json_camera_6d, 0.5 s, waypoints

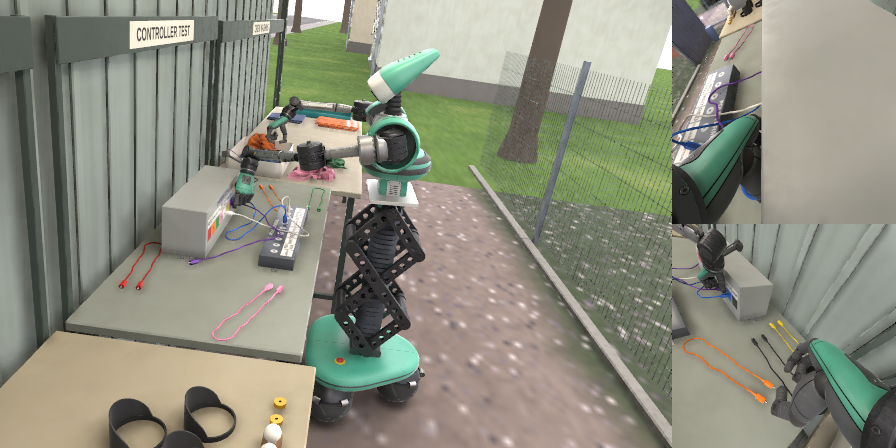R -279 -374 2532, 2 99 12, -87 7 -49, 12, tips 17 28 106, 18 66 108, 6 44 74, -10 40 66, -21 39 60. L -408 -72 2136, -40 81 42, -19 -53 83, 1, tips 11 -37 103, 18 -62 110, 6 -45 62, -10 -43 56, -22 -42 51. Base. Camera 1646, 13 -92 -36
{"right": {"position": [-0.279, -0.374, 2.532], "rotation": [0.497, 0.097, -0.862, -0.868, 0.074, -0.492], "gripper": 0.012, "thumb": [0.017, 0.028, 0.106], "index": [0.018, 0.066, 0.108], "middle": [0.006, 0.044, 0.074], "ring": [-0.010, 0.040, 0.066], "little": [-0.021, 0.039, 0.060]}, "left": {"position": [-0.408, -0.072, 2.136], "rotation": [-0.895, -0.255, -0.366, -0.189, -0.527, 0.829], "gripper": 0.001, "thumb": [0.011, -0.037, 0.103], "index": [0.018, -0.062, 0.110], "middle": [0.006, -0.045, 0.062], "ring": [-0.010, -0.043, 0.056], "little": [-0.022, -0.042, 0.051]}, "base": [0.000, 0.000, 0.000]}

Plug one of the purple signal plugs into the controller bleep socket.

{"right": {"position": [-0.279, -0.374, 2.532], "rotation": [0.497, 0.097, -0.862, -0.867, 0.074, -0.492], "gripper": 0.012, "thumb": [0.016, 0.028, 0.106], "index": [0.018, 0.066, 0.108], "middle": [0.006, 0.044, 0.074], "ring": [-0.010, 0.040, 0.066], "little": [-0.022, 0.039, 0.059]}, "left": {"position": [-0.398, -0.071, 2.136], "rotation": [-0.917, -0.276, -0.287, -0.109, -0.520, 0.847], "gripper": 0.012, "thumb": [0.015, -0.028, 0.106], "index": [0.017, -0.068, 0.107], "middle": [0.006, -0.043, 0.069], "ring": [-0.010, -0.042, 0.060], "little": [-0.022, -0.041, 0.054]}, "base": [0.000, 0.000, 0.001]}
